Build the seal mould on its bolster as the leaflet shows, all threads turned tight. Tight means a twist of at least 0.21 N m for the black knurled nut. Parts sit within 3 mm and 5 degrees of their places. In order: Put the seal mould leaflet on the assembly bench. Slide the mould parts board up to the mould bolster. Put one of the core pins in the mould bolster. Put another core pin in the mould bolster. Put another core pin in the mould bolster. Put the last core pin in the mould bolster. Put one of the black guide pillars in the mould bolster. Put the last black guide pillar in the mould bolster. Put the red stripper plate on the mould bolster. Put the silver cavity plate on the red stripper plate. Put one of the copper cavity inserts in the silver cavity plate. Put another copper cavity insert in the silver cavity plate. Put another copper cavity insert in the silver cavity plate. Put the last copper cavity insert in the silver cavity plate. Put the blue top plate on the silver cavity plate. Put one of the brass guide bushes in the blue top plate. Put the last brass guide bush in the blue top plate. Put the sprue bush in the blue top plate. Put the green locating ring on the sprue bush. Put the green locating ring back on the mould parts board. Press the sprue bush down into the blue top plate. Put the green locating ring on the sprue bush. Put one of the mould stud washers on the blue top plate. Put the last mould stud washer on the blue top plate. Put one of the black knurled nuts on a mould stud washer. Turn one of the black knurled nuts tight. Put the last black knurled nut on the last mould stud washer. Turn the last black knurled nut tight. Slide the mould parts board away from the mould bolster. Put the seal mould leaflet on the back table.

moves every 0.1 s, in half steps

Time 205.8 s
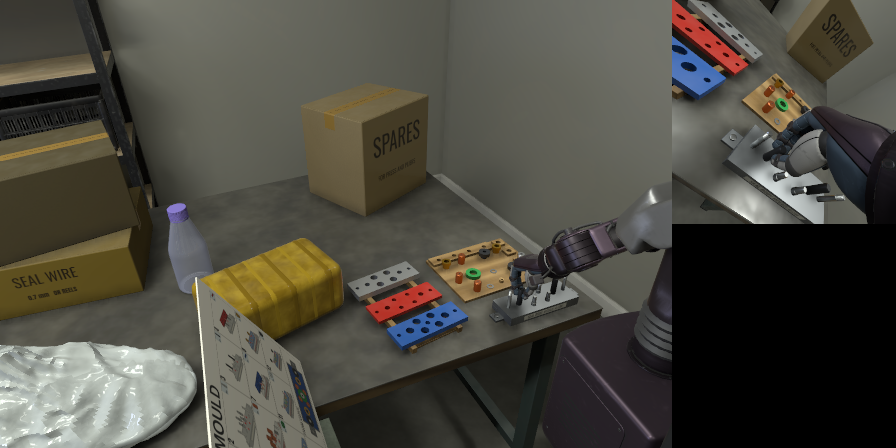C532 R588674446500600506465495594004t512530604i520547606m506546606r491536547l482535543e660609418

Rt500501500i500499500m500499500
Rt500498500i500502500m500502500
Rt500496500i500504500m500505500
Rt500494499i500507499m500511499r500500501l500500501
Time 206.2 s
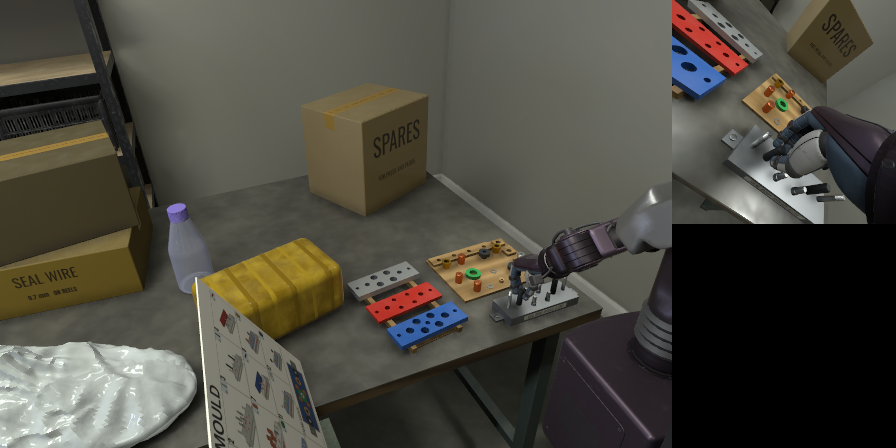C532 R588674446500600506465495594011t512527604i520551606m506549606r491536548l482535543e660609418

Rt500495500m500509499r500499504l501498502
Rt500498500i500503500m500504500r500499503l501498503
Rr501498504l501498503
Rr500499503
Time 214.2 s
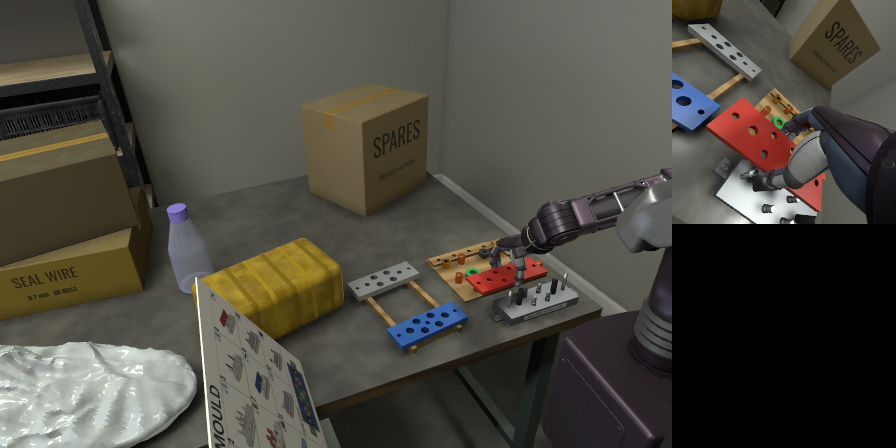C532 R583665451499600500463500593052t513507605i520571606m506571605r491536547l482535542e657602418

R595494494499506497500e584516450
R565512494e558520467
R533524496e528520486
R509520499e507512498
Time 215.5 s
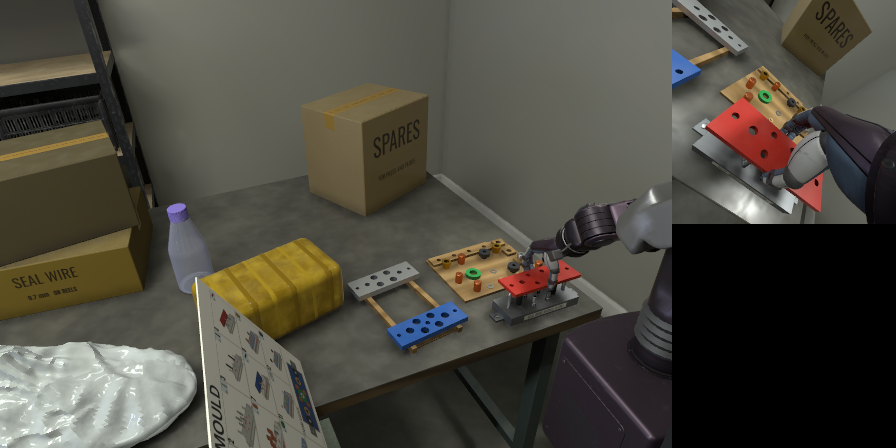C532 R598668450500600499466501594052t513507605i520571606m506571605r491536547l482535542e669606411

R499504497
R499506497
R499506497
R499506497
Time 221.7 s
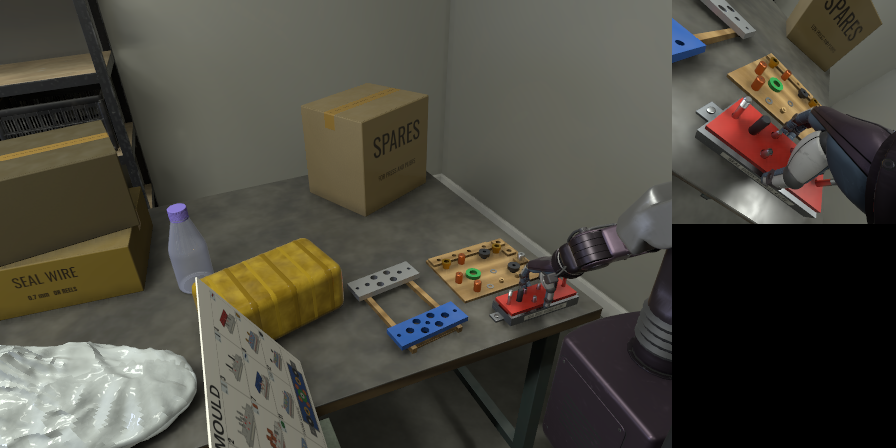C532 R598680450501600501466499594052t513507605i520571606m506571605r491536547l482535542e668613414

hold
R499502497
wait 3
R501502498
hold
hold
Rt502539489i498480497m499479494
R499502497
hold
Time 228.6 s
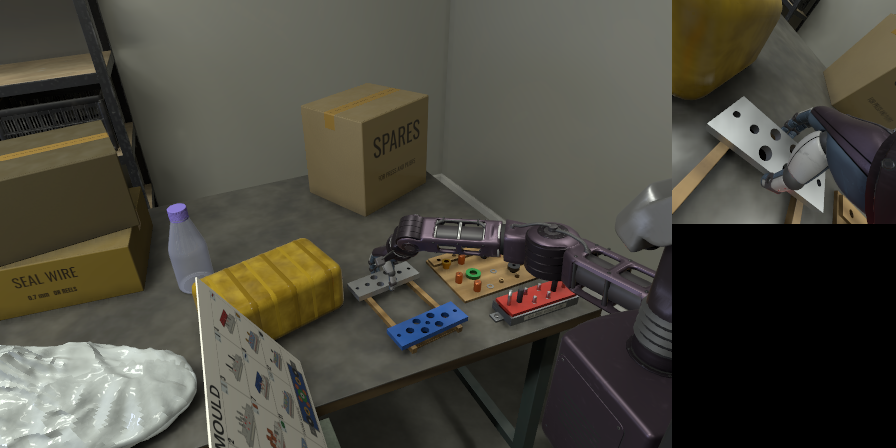C532 R516682474500600500454500589058t513505604i520575605m506575605r492534556l482533550e588632424

Ri500495500m500495500
Rt500510500i500496500m500497500
Rt501526497i499490500m499491498r500500498l500500498
Rt503540491i499483498m499484496
Rt503541489i498480498m499482496r500500497l501500498
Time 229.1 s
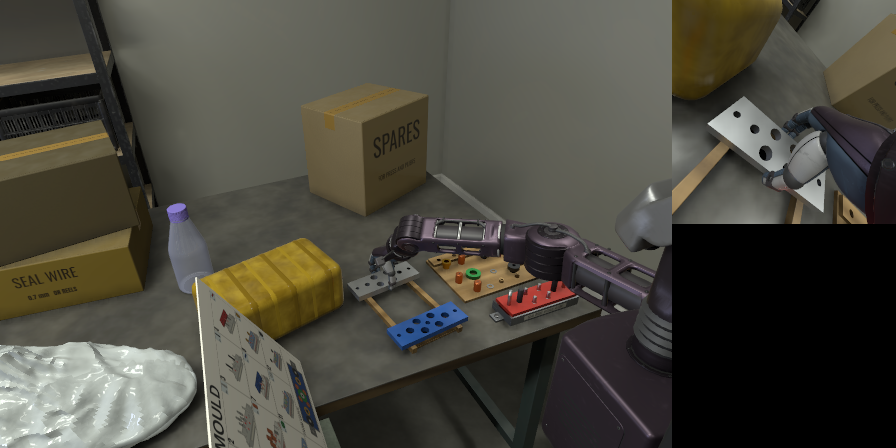C532 R516682474500600500454500589052t513508604i520572605m505572605r492534554l482533548e588632424

Rt503541488i498479497m500480495l501500498
Rr500500498
Ri499478497r500500498l500500498
Rr500500498l500500498
hold
Rr500500498l500501498
R503490497
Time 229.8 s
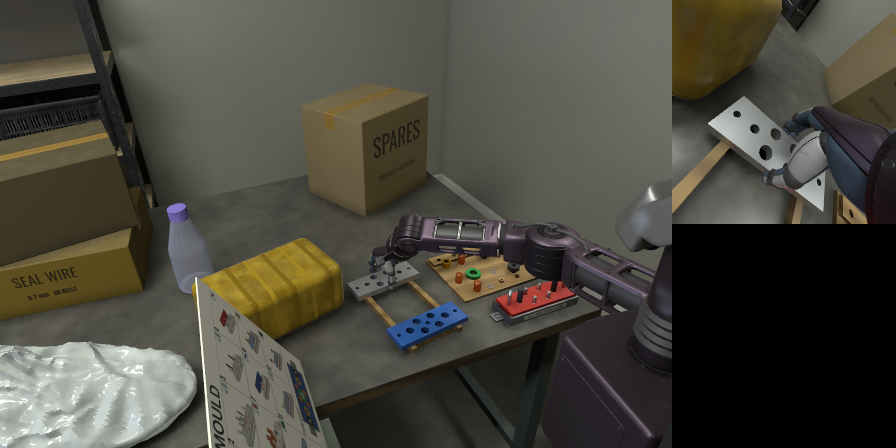C532 R516682474500600500454500589052t513508605i520572605m506572605r492534550l482533544e588632424

R512474496
R537464489t504540488r500501498l500501499
R573464478502504501500
R599470470500506500500
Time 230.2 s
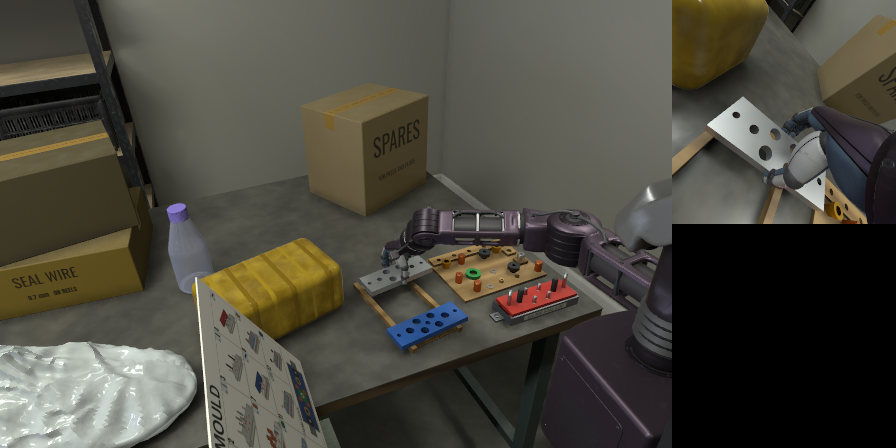C532 R526676471500600501455499589052t512508605i520572605m506572605r492534548l482534543e598629428

R610474467
R610476467498504499500r499501499l500501499e618478514
R611478465498506499500e614478505
R611478465498506499500e609466494
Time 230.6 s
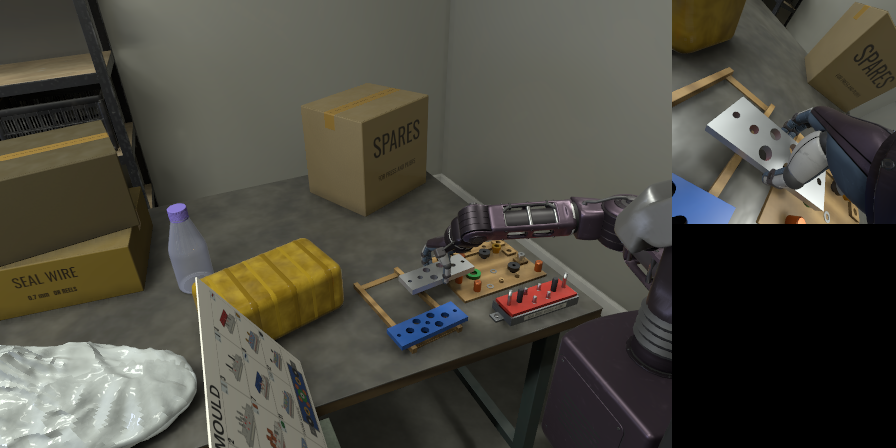C532 R546672465500600500458500591052t512508605i520572605m506572605r491535547l482535543e623625431

R610478467500504500500e611458484
R612478468498504499500e607466477
R611478465498506499500e609480469
R611478465499506497500e603488463
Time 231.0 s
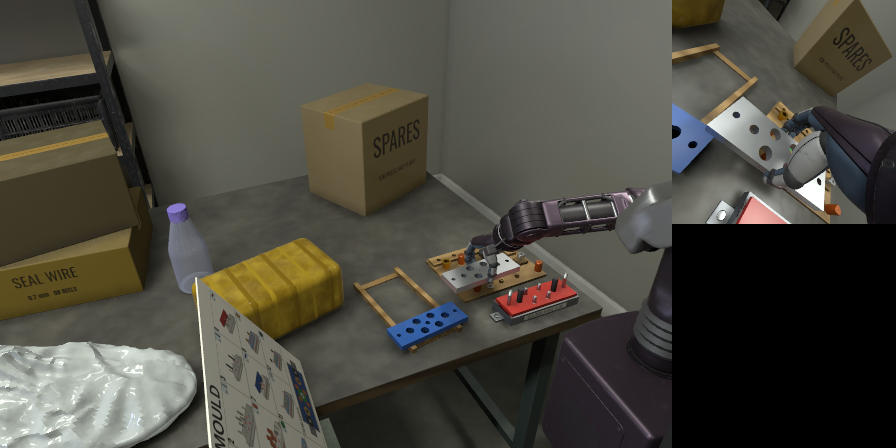C532 R569668459499600500461499592052t512508605i520572605m506572605r491535547l482535542e646618427

R608480467499506497500e604492455
R606480468e600496447
R601484470498504499500e593502443
R580492476500504500500e572508450
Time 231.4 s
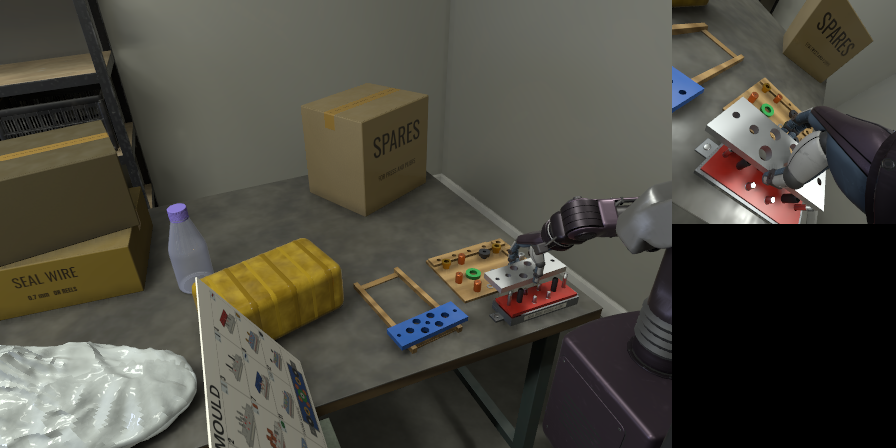C532 R593665452499600500465500594052t512508605i520572605m506572605r491535547l482535542e666618417

R550508483e547510465
R524516491
R508510496
hold
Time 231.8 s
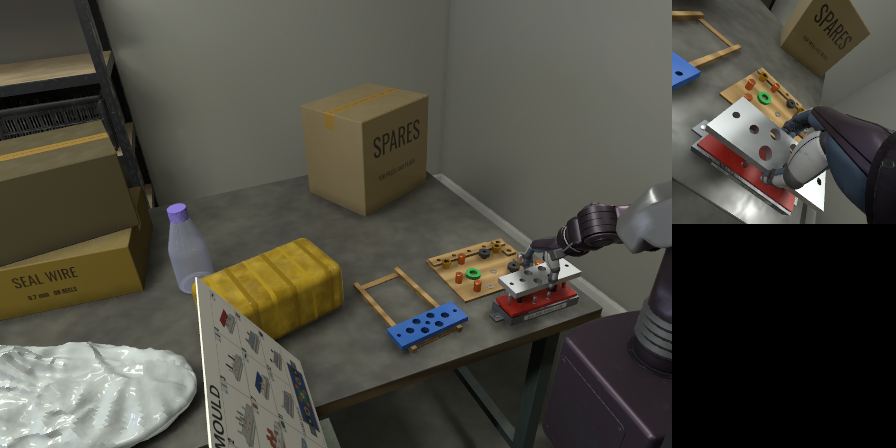C532 R598667451499600500465500594052t512508605i520572605m506572605r491535547l482535542e672620412

hold
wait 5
R499498497498502499500t505540488r500501500
R499500496498504499500
R499502496
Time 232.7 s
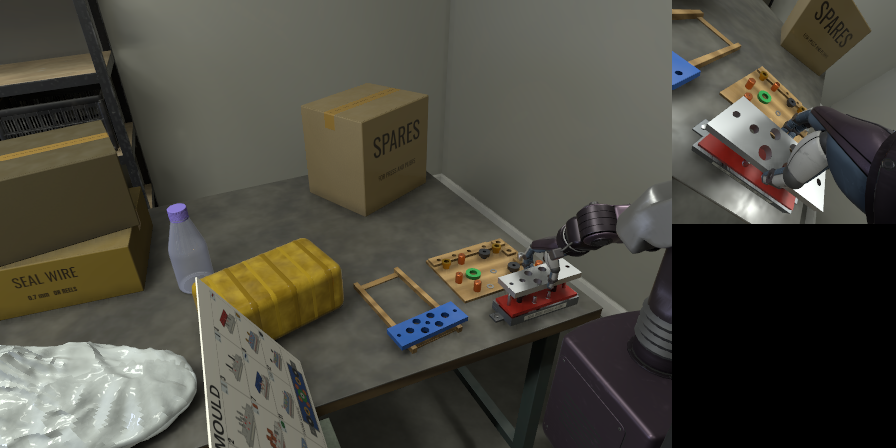C532 R598667450500600499466501594052t514508605i520572605m506572605r491536547l482535542e672620412

R499504497
R499506497
R499506497
hold
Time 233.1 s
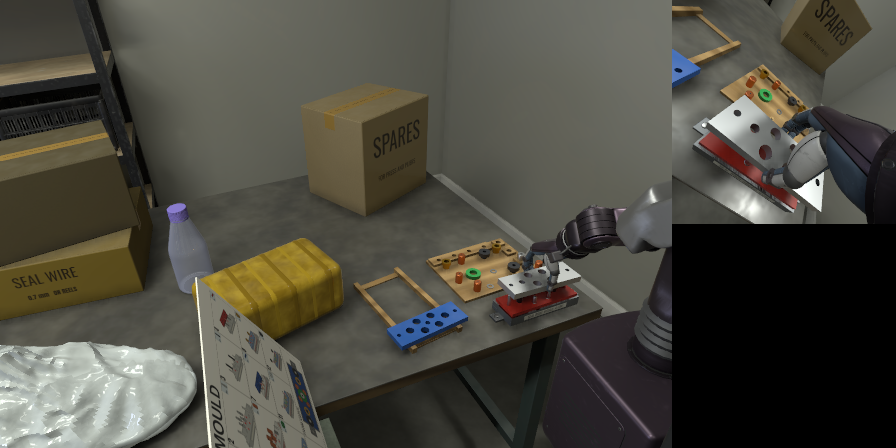C532 R598669450500600499467501594052t514508605i520572605m506572605r491536547l482535542e672620412

hold
hold
R499506497
R498516499
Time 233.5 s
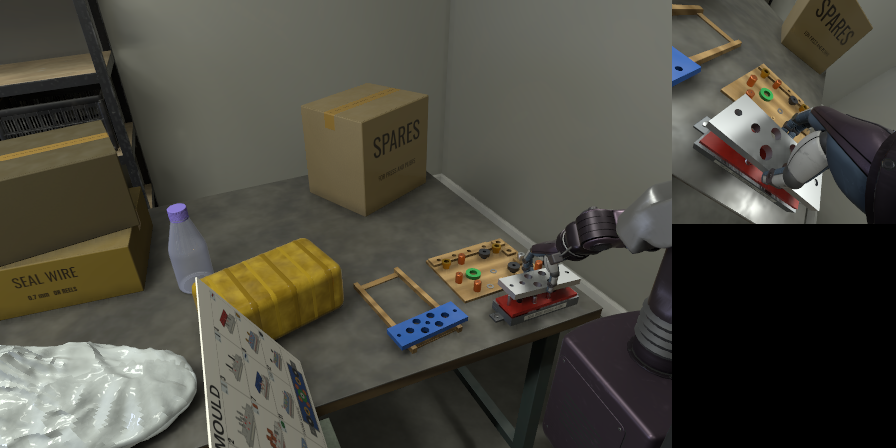C532 R598670450500600499467501594052t513508605i520572605m506572605r491536547l482535542e672621412

R498520499
R498520499
R498520499
R501524498
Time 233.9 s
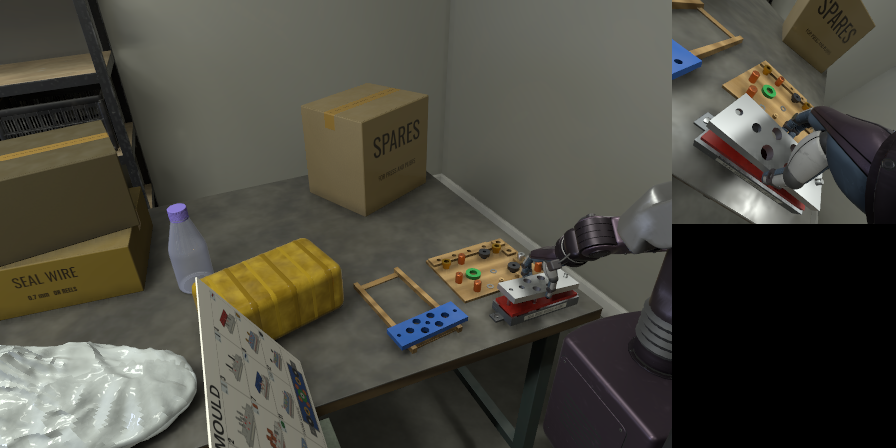C532 R598674450500600499467501594052t513508605i520572605m506572605r491536547l482535542e672623413

R501528498
R498514499
R498504499
R498500499
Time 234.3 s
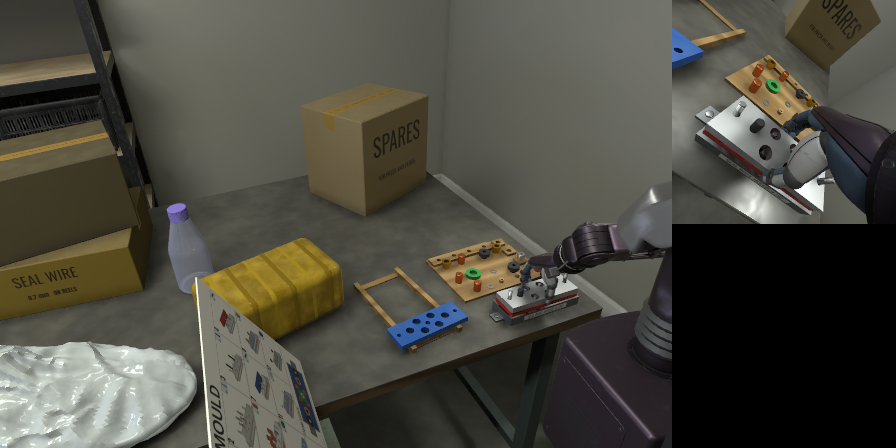C532 R598678450500600499467501594052t514508605i520572605m506572605r491536547l482535542e672625413

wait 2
R498500499t502532493i498484499m499485498
Rt501511499i499495500m499495500
Rt500499500i500501500m500501500
Rt501497500i500503500m500503500
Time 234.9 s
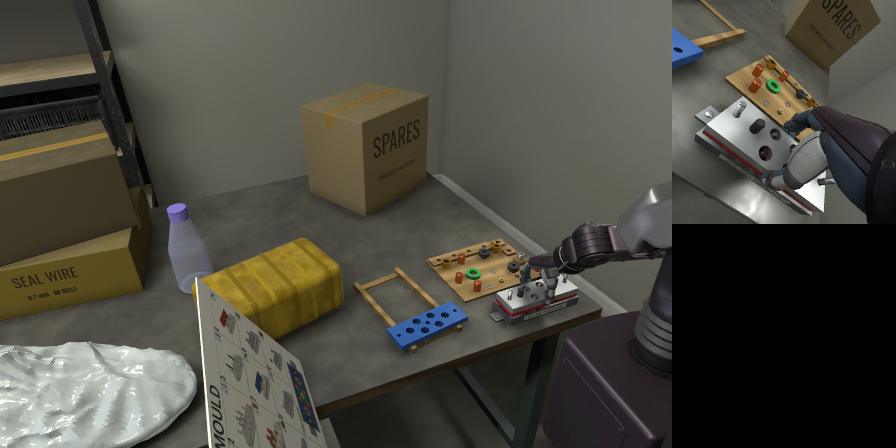C532 R598678450500600499467501594056t513505605i520573605m506573605r491536547l482535542e672625413

Rt500496500i500505500m501505500
R499498497t500488499i500511500m500511500r500499504l500499503
Rt500492499i500506500m500507500r500499503
Rt500497500i500501500m499501500r500498505l501498505
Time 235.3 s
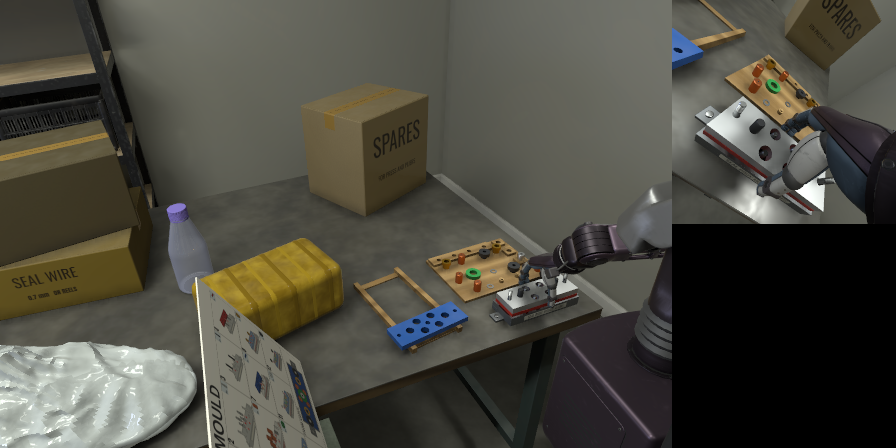C532 R598678450500600499467501594074t513496604i520582606m506582605r491535550l481534545e672625413

Ri500497500r500500503l500499502
Rt499502501r500501503l501498503
Rr500500502
Rr500500502
Rt500501500l500500501
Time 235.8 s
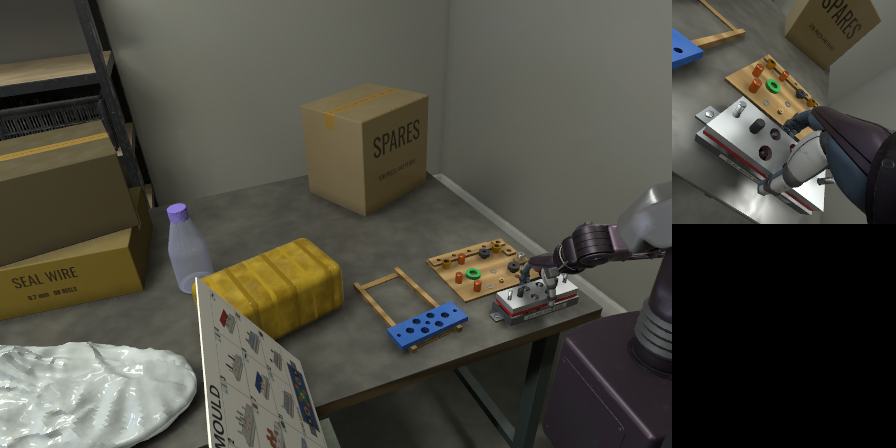C532 R598678450500600499467501594069t513498605i520580606m505580605r492535554l482532549e672625413

Rr500500501
R500488500
R501466503r500499501l500501501
R504450512500496500500t500503500i500499500m500498500
R509450524500490500500t500516501i499493501m500492500r500500499l500501499e510474489
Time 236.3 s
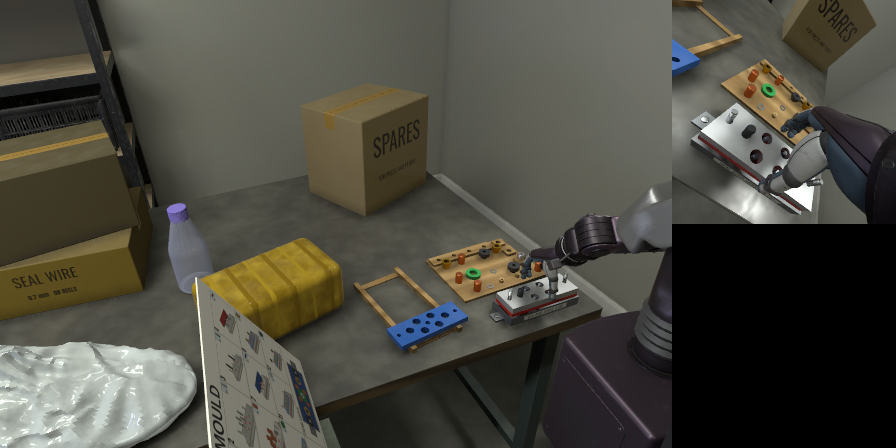C532 R598672451500600499466501594067t513500605i520579606m505580605r492534555l482533550e672623412

R513462532500484500500t500503500i500496500m500496500r500499500l501500500e513482487
R511480531500476500500t500498500i500501500m500499500r500500501e510490489
R510492527502472501500t500505499i500497499m500496499r500500499l501500500
R510496527502470501500t500500499i500498499m500497500r500500501l500500501
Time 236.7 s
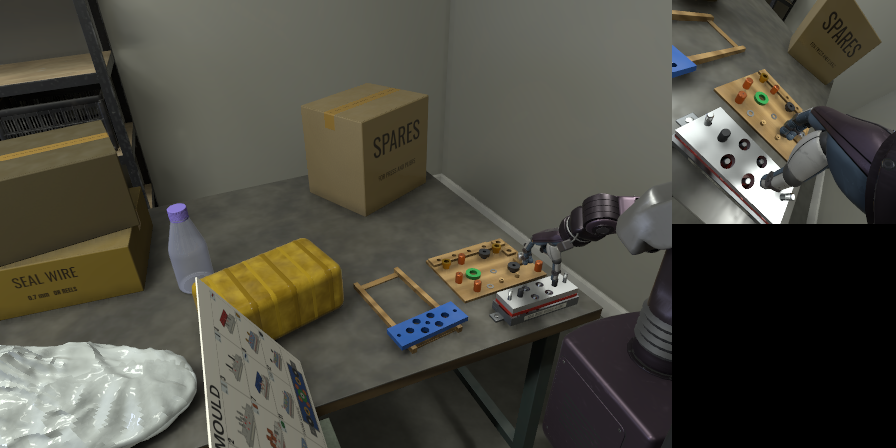C532 R601667458500600499452501588058t513505605i520576606m505575605r492534555l483533550e674620410

R512500527500470500500m500495500
R513504532501470498500t500499500i500499500m500499500r500500501
R514506534501472498500t501512499i500494500m500495499r500500499l500500499
R514508534502472501500t500504500m500496500r500500499l500500499
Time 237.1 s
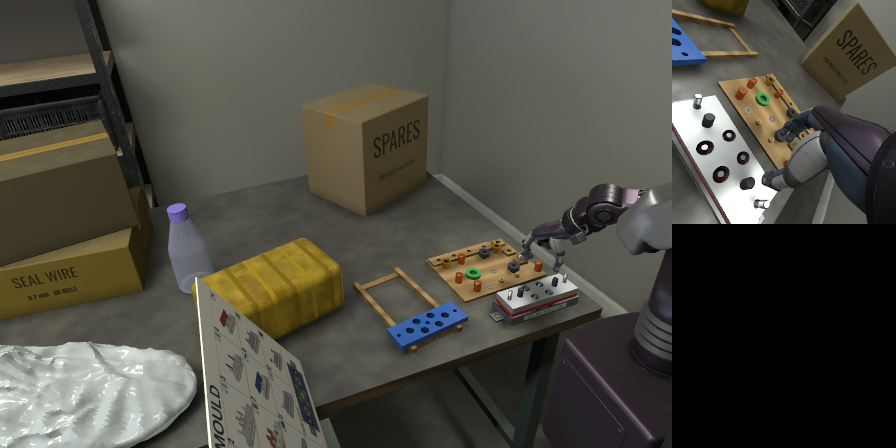C532 R604668464500600499434501575049t513509605i520572605m505570605r492534556l482533550e675621410

R513508536502470501500t500504500i500495500m500495500
R515510537502470501500t499502500i500495500m500496500
R513508536501470498500t500504500i500495500m500495500
R514510534501470498500t500504500i500495500m500495500
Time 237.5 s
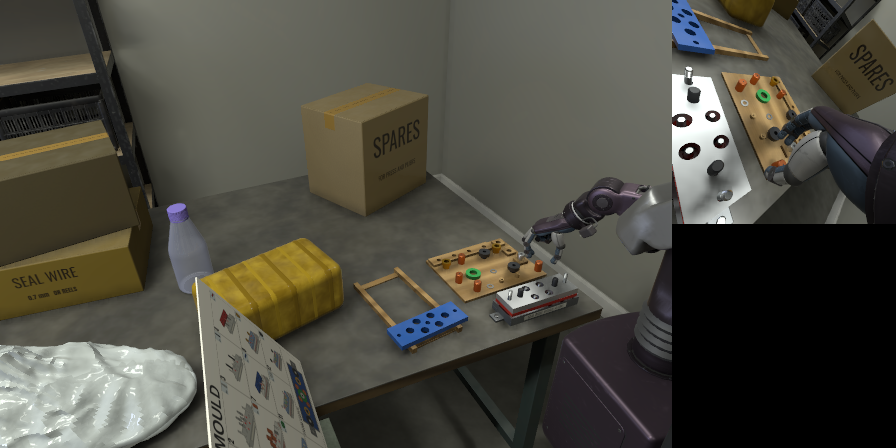C532 R607670472500600499420500560037t513514604i520565605m505564605r492534555l482533550e673624412

R511510529502470501500t500504500i500495500m500496500
R511512525502472501500t500504500i500495500m500496500
R510514520503478499500t500502500i500499500m500499500
R508520515t501512497i500495499m500494498r500500499l500500499
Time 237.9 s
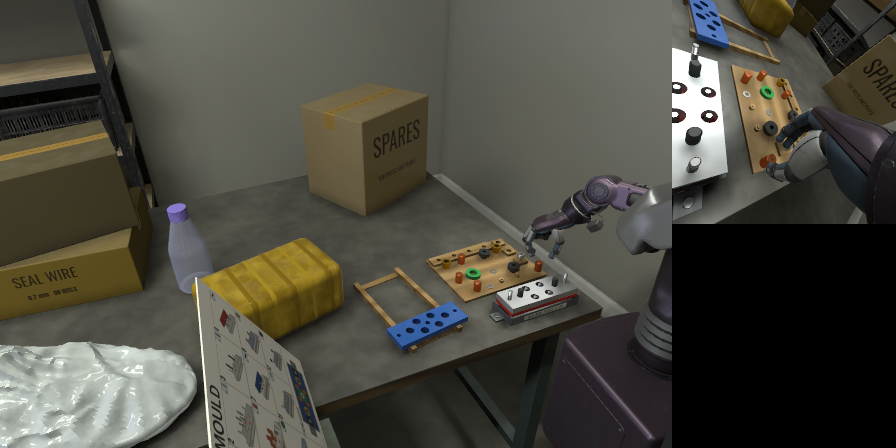C532 R609672478500600500411500545029t513518605i520559605m505559605r492534555l482533550e669627416

R503520509t500502500i500499500m500499500r500500501l500500501
R501514504500500500500t501512497i499494499m500494499r500500499l501500500
Rt499498501i500501500m500501501r500500501l500500501
R500500500t499496501i500501501m500502501
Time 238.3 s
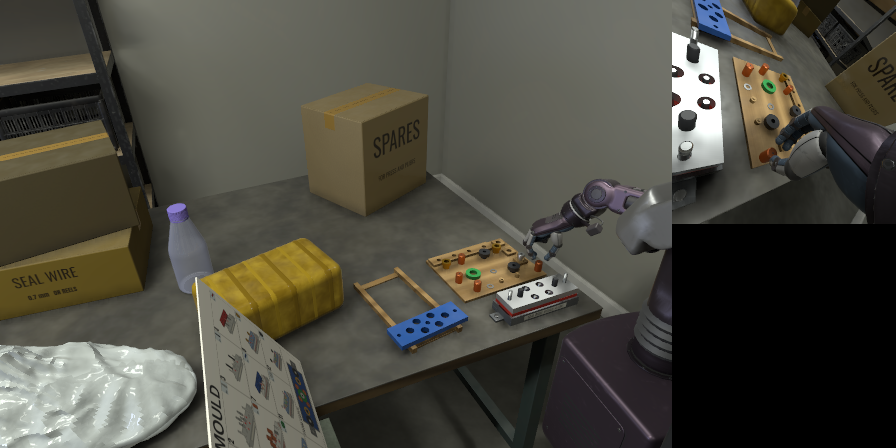C532 R610676480500600500409500542015t513527603i519555604m505555604r492534555l482533550e668629416

Ri501503501
hold
hold
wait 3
R497508497
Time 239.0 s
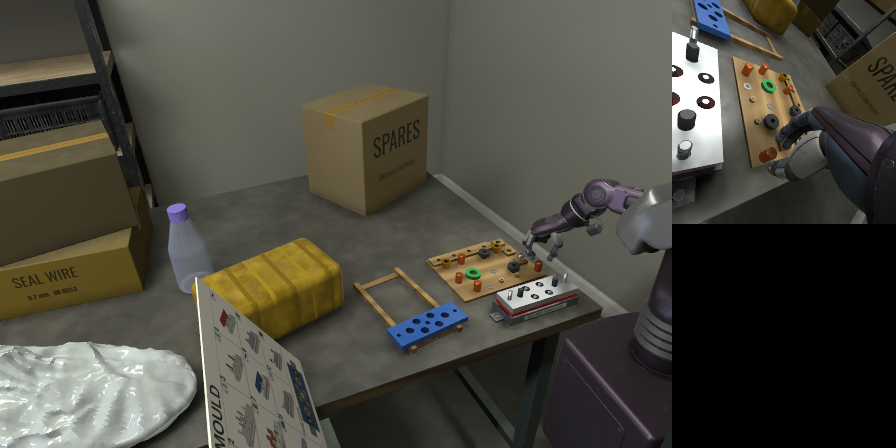C532 R610676480500600500409500542025t512521604i520558605m505558605r492534556l482533550e668629416

R493518496
R495520496e499502502
R496516499
R498508499
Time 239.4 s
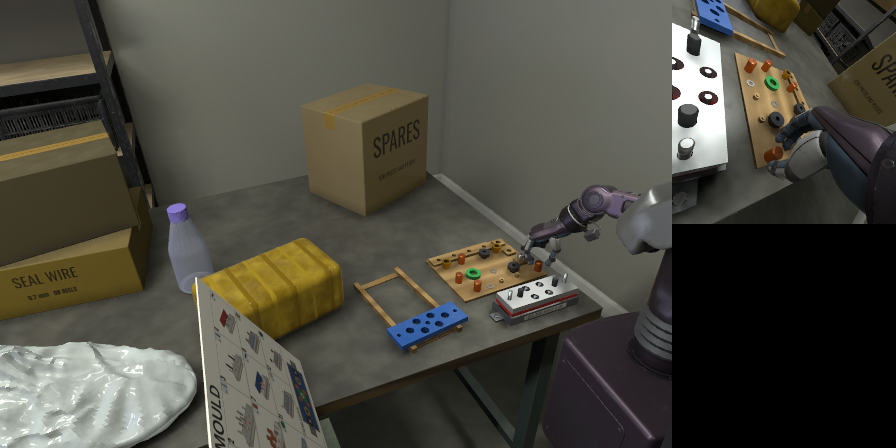C532 R610679480500600500409500542025t512521604i520558605m505558605r492534556l482533550e668629417

hold
hold
Rt500506500i500494500m500495500
hold
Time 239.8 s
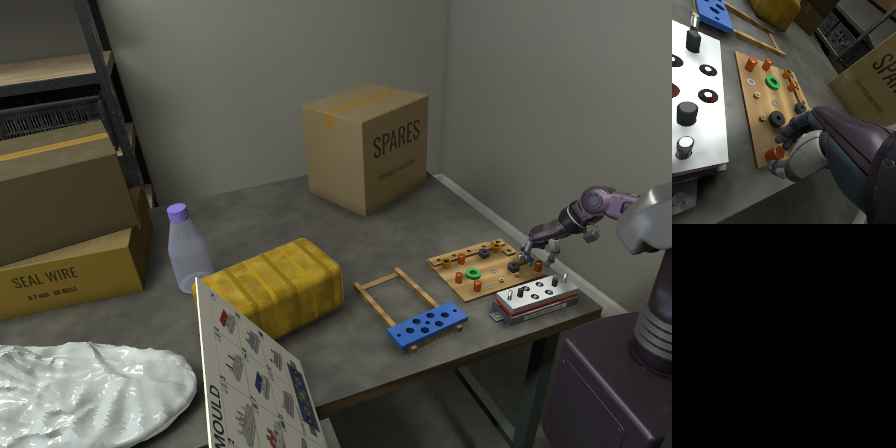C532 R610680480500600500409500542020t512523605i520555606m505556605r492534556l482533550e667630417

Ri500494500m500495500
Rt500505500i500494500m500495500
Rt500504500i500494500m500495500
Rt500499500i499499500m500495500
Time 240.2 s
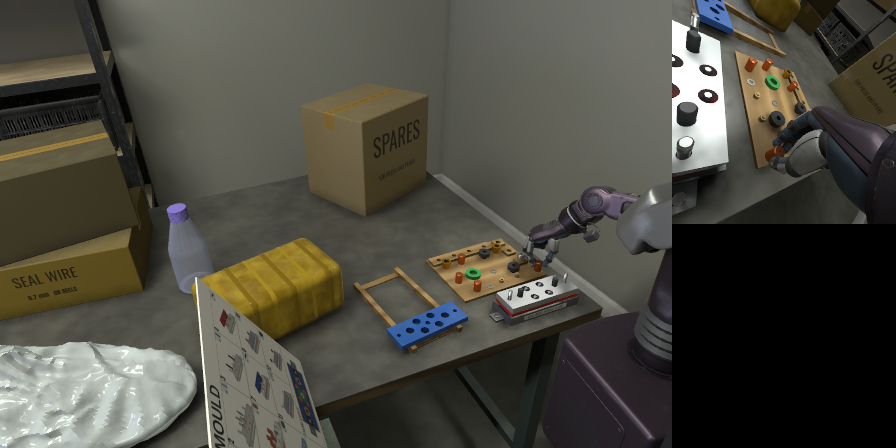C532 R610680480500600500409500542012t512526605i521550606m505550606r492534556l482533550e667630417

Rt501504499i499496499m500498499
R499500497t502512496i499494498m500497498r500500498l501500498
Rt502519494i499491497m500495497
Rr500500497
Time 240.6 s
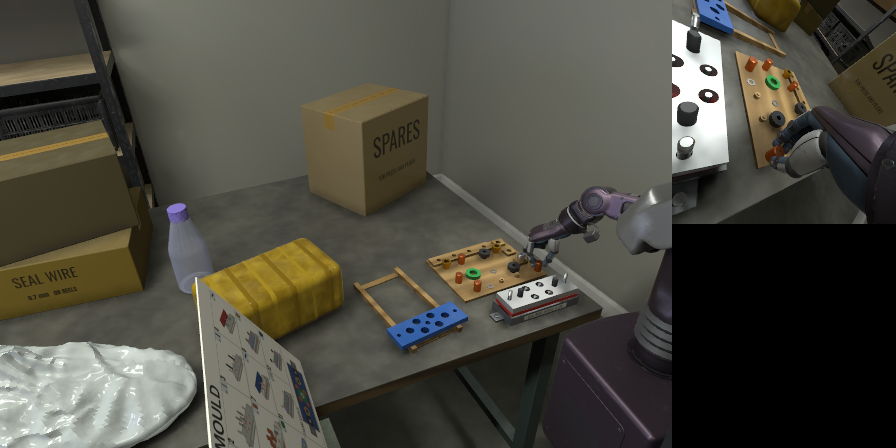C532 R610680480500600500409500542009t512528604i521550606m506550605r492533554l482533549e668630417

Ri498490496m499494497l501500498
Rm499493497r500500498
Rt503517494r500500498l501500498
hold
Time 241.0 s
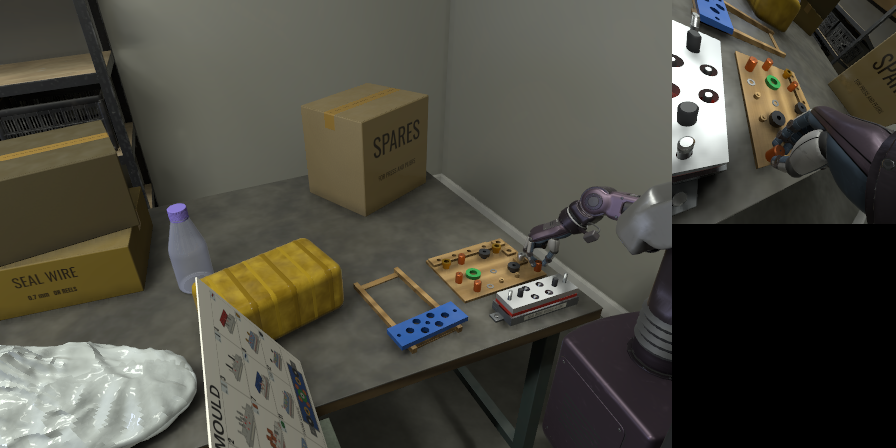C532 R610680480500600500409500542008t511529604i521550606m505549605r492533552l483533546e668630417

Rr500500498l500500498
hold
R499492497i497489496r500500498l500500498
R496478492
R491464478500504500500
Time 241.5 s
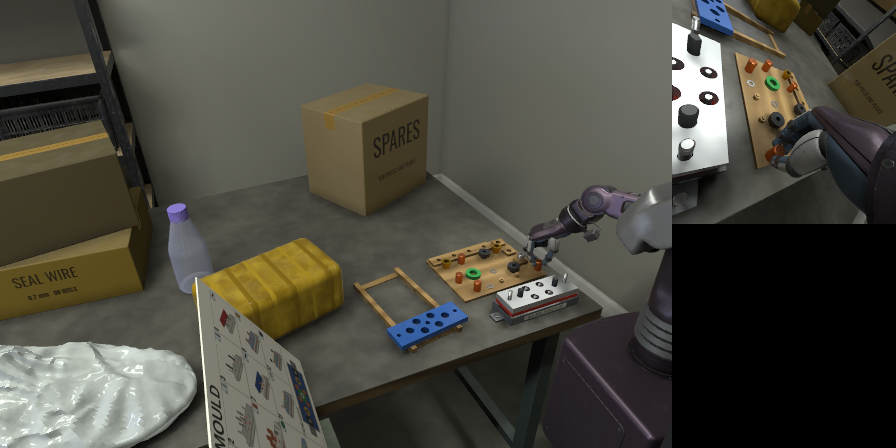C532 R609678479500600500409500542008t511529604i521550606m505549605r492533549l482533544e668629416

R482460454500514500500
R476460433500522500500t504518494r500501499l500501499
R472460421500526500500m500493497
R472466421500526500500
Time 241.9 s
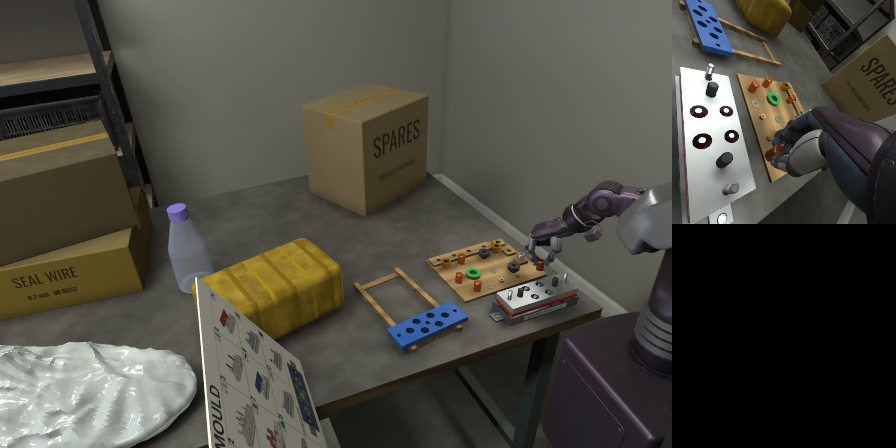C532 R605671467500600500416500554008t512529604i522550606m505549605r492534548l482534543e674624411

R473476430500524500500i496488495r499501499l500501500
R479490449497518501500
R487506468
R493514483e503498497
